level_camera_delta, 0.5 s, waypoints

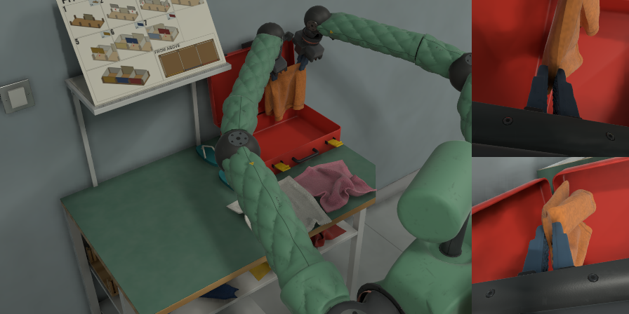R 197 924 1837, -21 93 30, 52 36 -77, 7. L 95 925 1770, 6 89 46, 52 36 -77, 8. Camera 1978, -2 58 81, 100 3 0

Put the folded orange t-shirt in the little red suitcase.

R485550523504500503497 L485550524504500503499
